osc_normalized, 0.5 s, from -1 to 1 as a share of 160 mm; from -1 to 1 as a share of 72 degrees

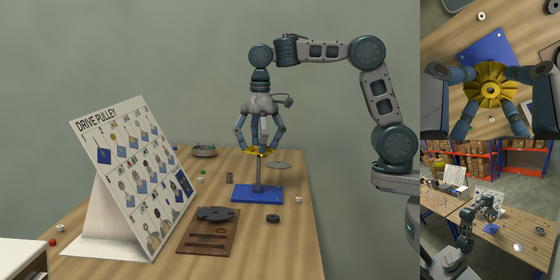R 600 1 158, -1 0 -100, 93 37 0, 65, tips 0 -42 157, 43 0 157, 0 42 158, -41 0 158. Base. Camera 362 1422 473, 26 -94 -21, -96 -27 1

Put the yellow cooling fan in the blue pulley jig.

[0.000, -0.001, -0.078, 0.000, 0.000, 0.000, 0.37, 0.000, 0.000, 0.000, 0.000, 0.000, 0.000, 0.000, 0.000, 0.000, 0.000, 0.000, 0.000, 0.000, 0.000, 0.000]
